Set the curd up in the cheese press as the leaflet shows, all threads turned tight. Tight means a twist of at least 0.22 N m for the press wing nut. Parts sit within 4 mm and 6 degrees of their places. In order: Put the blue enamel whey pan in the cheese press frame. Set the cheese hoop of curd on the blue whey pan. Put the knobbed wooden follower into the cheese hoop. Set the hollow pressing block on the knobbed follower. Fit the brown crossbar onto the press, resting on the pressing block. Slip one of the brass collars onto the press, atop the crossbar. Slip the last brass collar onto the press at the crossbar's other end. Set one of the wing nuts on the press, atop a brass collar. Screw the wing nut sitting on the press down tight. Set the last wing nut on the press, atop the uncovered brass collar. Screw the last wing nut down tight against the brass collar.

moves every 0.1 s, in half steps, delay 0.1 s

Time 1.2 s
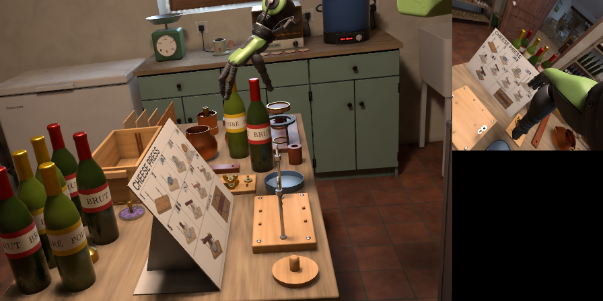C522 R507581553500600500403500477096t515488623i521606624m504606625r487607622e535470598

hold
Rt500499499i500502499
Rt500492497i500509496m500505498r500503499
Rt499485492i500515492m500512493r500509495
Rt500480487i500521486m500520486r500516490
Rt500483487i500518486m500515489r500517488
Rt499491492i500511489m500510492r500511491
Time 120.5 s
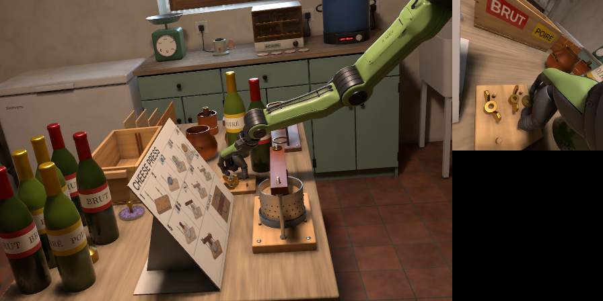C522 R490661595499600500428499569022t517521606i517572607m506543574r490540566e580593577

hold
Rt500505500i500495501
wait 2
Rt500502500i500495500
Rt500502500i501495500
Ri501495500
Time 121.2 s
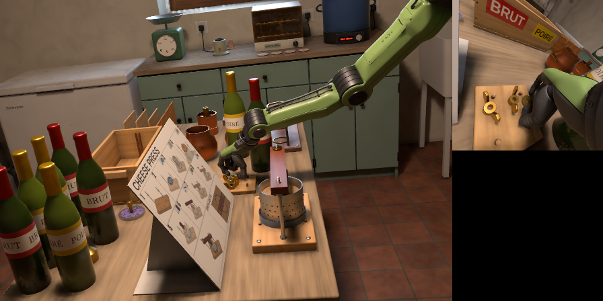C522 R489661595499600500428499569014t517526607i517567608m506543574r490540566e579593577

Rt501503500i501495500
Ri501495500
Rt500499500i500499500
Rt500502498i500497498m500500499r500500499
Rt501506497i501494497m500500497r500500497
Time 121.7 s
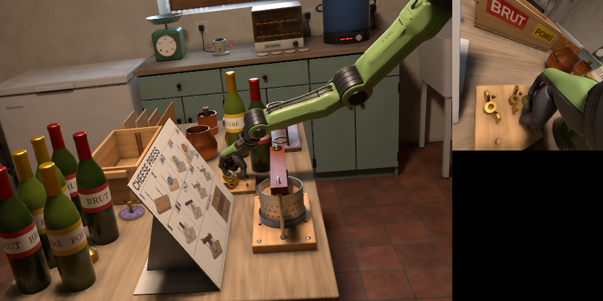C522 R489662595499600500428500569012t517527606i518565607m506543574r490540566e579593577

Rt501508497i501492497
Rm500500497r500500497
Rt500508497i501491497m500500497r500500497
Ri502490497m500500497
Rt500508497m500500497r500500497
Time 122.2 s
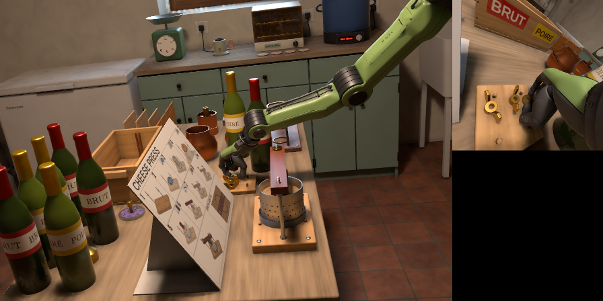C522 R489662595499600500428500569010t518529606i518565607m506543570r490540561e579593577

hold
Rm500500497r500501497
hold
R501502499500502500500m500500497r500501498
R501494499500504500500
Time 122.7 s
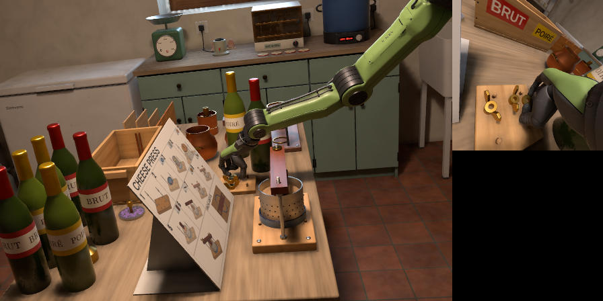C522 R490662595499600500428500569010t518529606i518564608m506543566r490541557e580593577

R501484499501506499500
R500472500501508499500i501491495m500501498r500501499
R500458489503504500500
R500440472506494497500
R499432449506484497500
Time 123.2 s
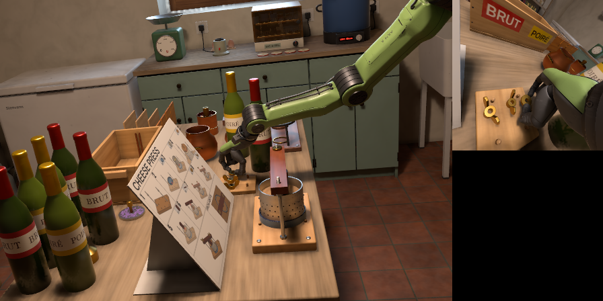C522 R490654593500600501430499572010t518529607i518563608m506544563r490542556e581593579

R499436424504478499500
R504446407501476499500
R507450401499474499500
R510454398499472499500
R511454397497472500500
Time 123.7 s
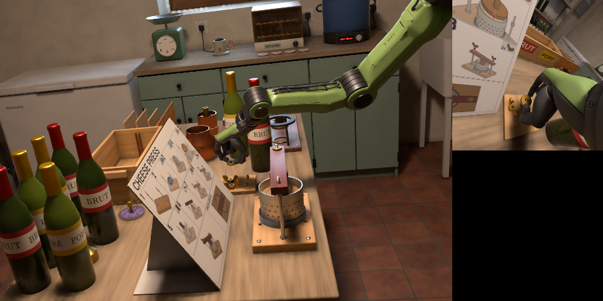C522 R491638571501600503416499555010t518529607i518563608m506544562r490543556e583597574

R515454398497472500500
R521456398499470499500
R524456398499468499500
R525458399497468500500
R531458399497468500500
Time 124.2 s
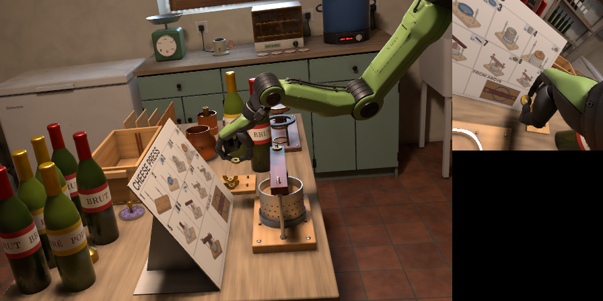C522 R496625544500600502404500529010t518529607i518563608m506544562r490543556e584601563

R537460402497466500500
R542462402497464500500
R547468403497464500500
R552472406497464500500
R557474407496464499500t499508496m500501500r500501500
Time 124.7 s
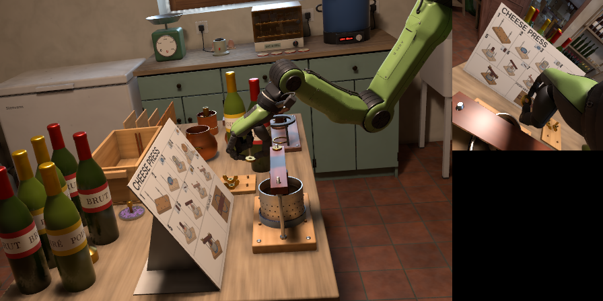C522 R506615517499600499400499496010t518529607i518563608m506544562r490543556e587605547

R555480414496464499500
R548486427499466499500
R537494447501472499500
R522502469503480500500
R510506484503488500500
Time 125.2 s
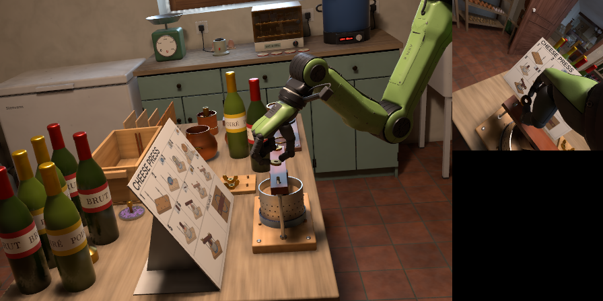C522 R518611499500600499406500466010t517529607i518563608m506545562r490543556e593607534

R503504494500496500500
hold
hold
hold
hold
R497504500499504499500
